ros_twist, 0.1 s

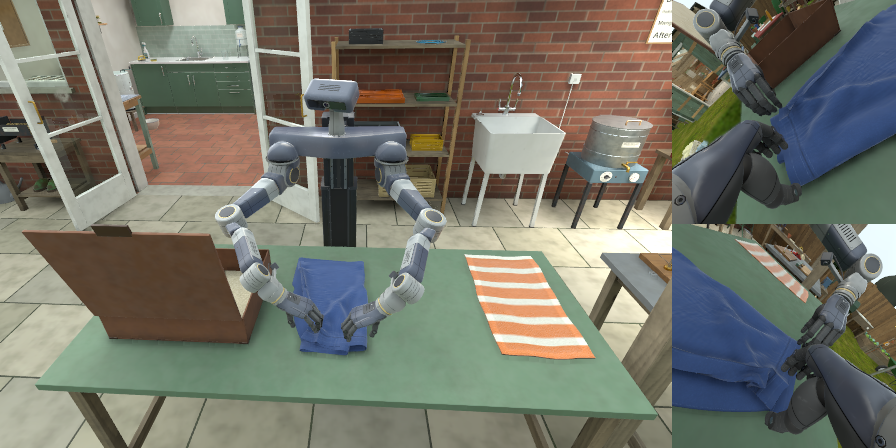R 588 -84 865, 1 10 -100, 2 100 10, 63, tips 15 7 125, 20 85 125, 4 86 125, -13 86 122, -27 88 109. L 617 95 862, 0 -7 -100, 3 100 -6, 54, tips 15 -13 125, 21 -81 125, 4 -82 125, -12 -83 122, -27 -84 110. Base. Camera 1415 71 1744, -85 -5 -52, -5 100 -2

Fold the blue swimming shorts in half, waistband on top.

right_twist: {linear: {x: 0.002, y: 0.005, z: -0.061}, angular: {x: -0.04, y: 0.06, z: -0.01}}
right_gripper: {position: 0.060}
right_thumb: {thumb_x: 0.000, thumb_y: 0.031, thumb_z: 0.000}
right_index: {index_x: 0.000, index_y: -0.015, index_z: 0.000}
right_middle: {middle_x: 0.000, middle_y: 0.000, middle_z: 0.000}
right_ring: {ring_x: 0.000, ring_y: 0.000, ring_z: 0.000}
right_little: {little_x: 0.000, little_y: 0.000, little_z: 0.000}
left_twist: {linear: {x: 0.008, y: -0.009, z: -0.062}, angular: {x: 0.00, y: 0.00, z: 0.00}}
left_gripper: {position: 0.054}
left_thumb: {thumb_x: 0.010, thumb_y: 0.006, thumb_z: 0.000}
left_index: {index_x: 0.000, index_y: -0.007, index_z: -0.010}
left_middle: {middle_x: 0.000, middle_y: 0.000, middle_z: 0.000}
left_ring: {ring_x: 0.000, ring_y: 0.000, ring_z: 0.000}
left_little: {little_x: 0.000, little_y: 0.000, little_z: 0.000}
cmd_vel: {linear: {x: 0.000, y: 0.000}, angular: {z: 0.00}}
